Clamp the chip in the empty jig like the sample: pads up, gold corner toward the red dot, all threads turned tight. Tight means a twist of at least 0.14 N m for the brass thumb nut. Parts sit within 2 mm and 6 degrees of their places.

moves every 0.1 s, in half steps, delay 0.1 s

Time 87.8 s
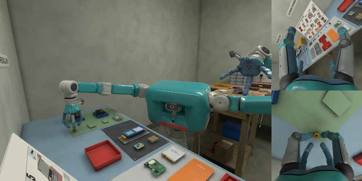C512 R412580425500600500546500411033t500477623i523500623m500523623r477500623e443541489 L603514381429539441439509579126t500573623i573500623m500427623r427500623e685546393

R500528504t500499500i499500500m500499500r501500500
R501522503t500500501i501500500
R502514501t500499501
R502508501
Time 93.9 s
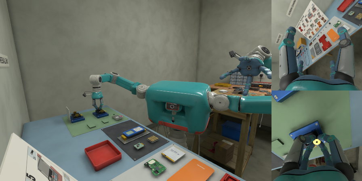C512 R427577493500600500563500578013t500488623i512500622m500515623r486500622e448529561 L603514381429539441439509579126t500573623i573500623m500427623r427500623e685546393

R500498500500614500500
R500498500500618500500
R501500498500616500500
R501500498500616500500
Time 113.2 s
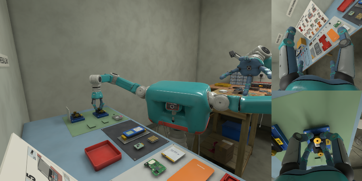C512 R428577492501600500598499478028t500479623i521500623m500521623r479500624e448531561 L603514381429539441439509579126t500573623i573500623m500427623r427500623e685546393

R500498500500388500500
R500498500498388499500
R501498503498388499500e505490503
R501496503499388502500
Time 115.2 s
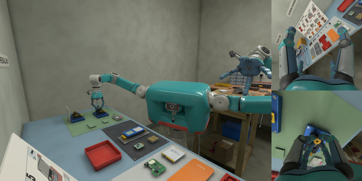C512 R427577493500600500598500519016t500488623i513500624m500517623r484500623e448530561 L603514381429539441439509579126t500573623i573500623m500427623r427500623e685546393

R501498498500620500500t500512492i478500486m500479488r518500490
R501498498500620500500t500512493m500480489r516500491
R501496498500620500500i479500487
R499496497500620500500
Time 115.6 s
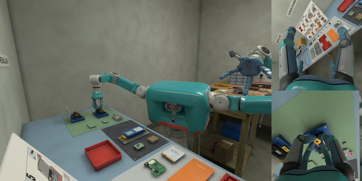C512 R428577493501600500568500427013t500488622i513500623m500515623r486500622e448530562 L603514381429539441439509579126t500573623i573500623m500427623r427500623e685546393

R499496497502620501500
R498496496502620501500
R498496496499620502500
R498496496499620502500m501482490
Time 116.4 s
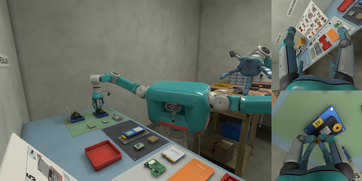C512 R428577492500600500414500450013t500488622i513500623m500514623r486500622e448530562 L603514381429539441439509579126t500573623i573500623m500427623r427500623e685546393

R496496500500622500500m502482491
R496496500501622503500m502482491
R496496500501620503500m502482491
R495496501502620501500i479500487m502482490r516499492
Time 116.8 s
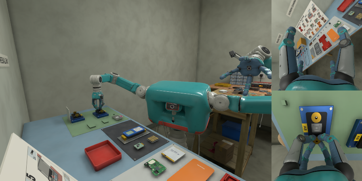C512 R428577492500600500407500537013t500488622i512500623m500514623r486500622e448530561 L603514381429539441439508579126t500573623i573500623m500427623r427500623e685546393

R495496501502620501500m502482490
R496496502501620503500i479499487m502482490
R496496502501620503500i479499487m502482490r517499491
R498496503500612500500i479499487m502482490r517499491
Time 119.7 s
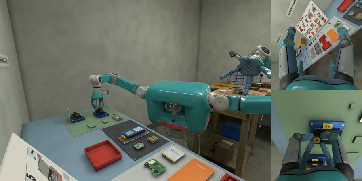C512 R427577492500600500500500400028t500479623i520500623m500521624r479500623e447531561 L603514381429539441439509579126t500573623i573500623m500427623r427500623e685546393

R500496500500380500500
R500498500500380500500
R500498500498380499500e503492502
R502498501498382499500
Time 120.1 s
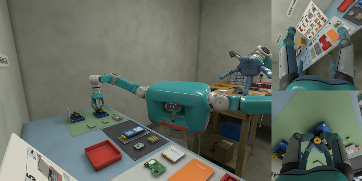C512 R427577492501600500585500447028t500479623i520500623m500521624r479500623e447531561 L603514381429539441439509579126t500573623i573500623m500427623r427500623e685546393

R500496500497380501500
R499500502500380500500
R502496501500380500500
R502498501498380499500
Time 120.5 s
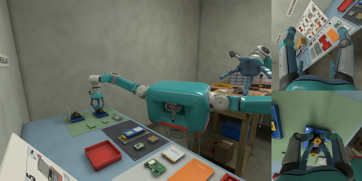C512 R427577492500600501597499522028t500479623i520500623m500521624r479500623e447531561 L603514381429539441439509579126t500573623i573500623m500427623r427500623e685546393

R502498501498382499500
R500496500497390501500
R500498500499430502500
R502498501500474500500
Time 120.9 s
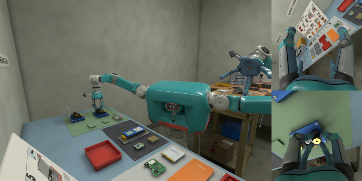C512 R427577492500600500540500592028t500479623i520500623m500521624r479500623e448530561 L603514381429539441439509579126t500573623i573500623m500427623r427500623e685546393

hold
hold
R499496502500504500500t500504500i495500500m500495500r504500500
R499498502500508500500i494500500m500494500r505500500
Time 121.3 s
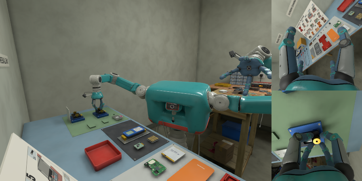C512 R428577492500600500535500594028t500479623i520500623m500521624r479500623e448530561 L603514381429539441439509579126t500573623i573500623m500427623r427500623e685546393

R500498500500514500500t500504500
R502498501500526500500t500504500i494500499m500494499r505500500
R500496500500556500500t500504500i494500499m500499499r505500500
R500498500502588501500t500504500i494500500m500499499r501500500
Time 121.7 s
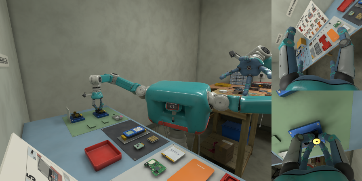C512 R427577492500600500546500589019t500484623i515500623m500517624r483500623e448530561 L603514381429539441439509579126t500573623i573500623m500427623r427500623e685546393

R500498500502602501500t500505500i500500499
R502498501500606500500t500502500i498500499m500498499r503500499
R502498501500608500500t500506496i487500493m500487494r514500493
R502498501502606501500t500513491i476500485m500476486r524500486
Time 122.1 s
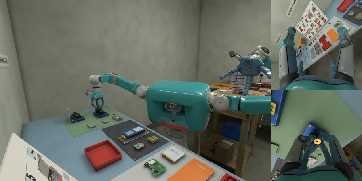C512 R427577492500600500596499527016t500487624i514500624m500517624r484500624e448530561 L603514381429539441439509579126t500573623i573500623m500427623r427500623e685546393

R501498498502606501500t500519487i470500478m500470480r529500480
R501496498500608500500t500512493i477500486m500479488r521500488
R501496498499606502500t500513492i475500484m500477486r522500487
R501496498499606502500t500515491i472500482m500475484r524500485
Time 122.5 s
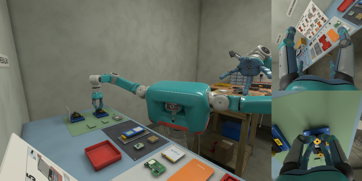C512 R427577493501600501591500459013t500489622i513500623m500515623r487500623e448530561 L603514381429539441439509579126t500573623i573500623m500427623r427500623e685546393

R499496497500608500500t500517489i470500479m500473482r527500482
R499496497500608500500
R499496497500606500500m501473482
R499496497499606502500m501473482
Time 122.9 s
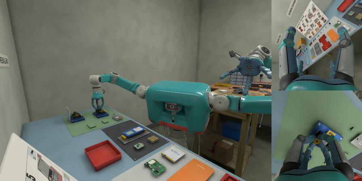C512 R428577493501600500525500403013t500488622i513500623m500514623r487500623e448530562 L603514381429539441439509579126t500573623i573500623m500427623r427500623e685546393

R498496496499606502500
R498496496500608500500
R497496498500608500500
R497496498501606503500
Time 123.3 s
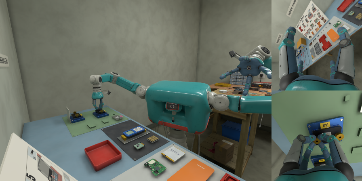C512 R428577493501600500448500415013t500488622i513500623m500514623r487500623e448529562 L603514381429539441439509579126t500573623i573500623m500427623r427500623e685546393

R497496498501606503500i471500479m501474482
R497496498499608502500m501474483
R496496500499608502500m501474483
R496494500502606501500t500518488m501474482
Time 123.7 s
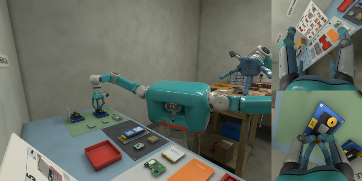C512 R428577492500600500403500478013t500488622i512500623m500514623r487500623e448529562 L603514381429539441439509579126t500573623i573500623m500427623r427500623e685546393

R496494500502606501500m502474482
R496496500499604502500m502474482
R495496501499596502500i471500479m502474483r527500482
R495494501502584501500m502474483
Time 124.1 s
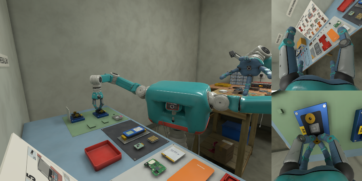C512 R428577492500600500415500552013t500488622i512500623m500514623r486500623e448530562 L603514381429539441439508579126t500573623i573500623m500427623r427500623e685546393

R496494502502570501500m502474483
R496496502499556502500m502474483
R496496502499542502500m502474482
R496494502502528501500m502473482
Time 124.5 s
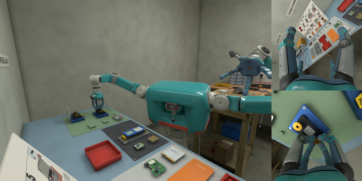C512 R428577492500600500448500586013t500488622i512500623m500514623r486500623e448530561 L603514381429539441439508579126t500573623i573500623m500427623r427500623e685546393

R496494502502516501500m502474482
Rm502474482
Rm502474482
Rm502474482
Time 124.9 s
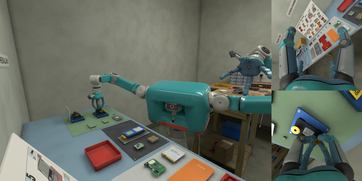C512 R428577492500600501457499590013t500488622i512500623m500514623r486500623e447531561 L603514381429539441439509579126t500573623i573500623m500427623r427500623e685546393

R496496502500504500500m502474482
R496496502500520500500m502474482
R496494502499534502500m502474482
R498494503499526502500m502474482
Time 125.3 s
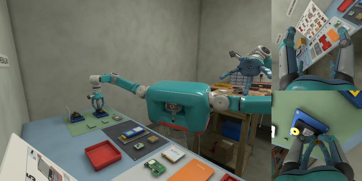C512 R428577492500600500465500594013t500488622i512500623m500514623r486500623e447531561 L603514381429539441439509579126t500573623i573500623m500427623r427500623e685546393

Rm502474482
Rm502474482
Rm502474482
Rt500514492i477500486m502479488r522500487
Rt500505498i492500496m501492497r508500497
R498496503501502503500t500499500i501500500m500501500r499500500
Rt500498500i502500500m500502500r498500500
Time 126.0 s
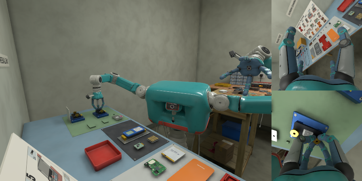C512 R428577492500600500473500596014t500488623i513500623m500515623r486500624e448530561 L603514381429539441439508579126t500573623i573500623m500427623r427500623e685546393

R499496502t500497499i503500499m500503499r497500499
R499494502t500497499i503500499m500504499r497500499
R499490502t500487500i513500500m500512500r488500499
R500482500t500480501i520500501m500519501r481500500
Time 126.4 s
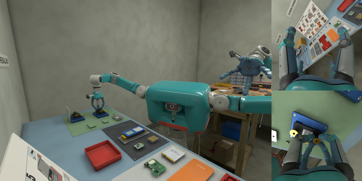C512 R428577492499600500474499596022t500483622i516500623m500518622r482500623e448530561 L603514381429539441439509579126t500573623i573500623m500427623r427500623e685546393

R500476500499498502500t500478500i524500500m500522500r478500500
R500472500501494503500t500485500m500516500
R502466501502488504500
R502458501503478506500
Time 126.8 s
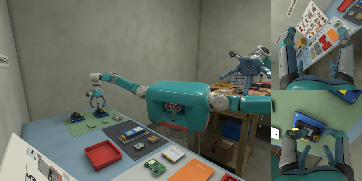C512 R428572492497600501471499596066t500460623i539500623m500539623r461500623e447531561 L603514381429539441439509579126t500573623i573500623m500427623r427500623e685546393

R502448501504470514500
R503438502502460520500
R504432500501452522500
R503432502500452523500
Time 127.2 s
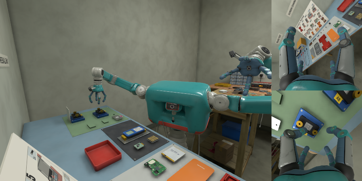C512 R428562492488599501452493587069t500459623i542500623m500541623r459500623e446532559 L603514381429539441439509579126t500573623i573500623m500427623r427500623e685546393

R503438502499454522500
R503446502496460519500
R503456502496468514500
R501470503497478510500
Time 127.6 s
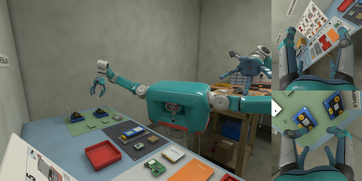C512 R428548493472596492425483564069t500459623i542500623m500541623r458500623e450526562 L603514381429539441439509579126t500573623i573500623m500427623r427500623e685546393

R502480501499488506500
R502490501499494502500
hold
hold
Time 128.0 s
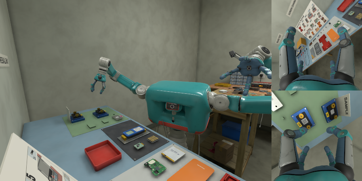C512 R428545492469594488420481558069t500459623i542500623m500541623r458500623e453523564 L603514381429539441439509579126t500573623i573500623m500427623r427500623e685546393

hold
hold
hold
hold
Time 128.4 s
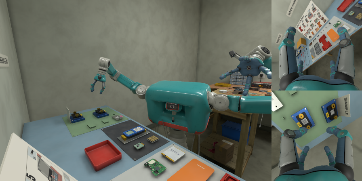C512 R428545492470595488420481558069t500459623i542500623m500541623r458500623e453523564 L603514381429539441439509579126t500573623i573500623m500427623r427500623e685546393

hold
hold
hold
hold
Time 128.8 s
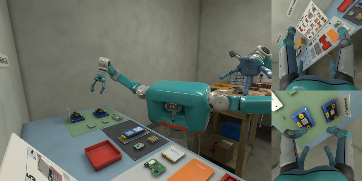C512 R428545492470595488420481558069t500459623i542500623m500541623r458500623e453523564 L603514381429539441439509579126t500573623i573500623m500427623r427500623e685546393

done
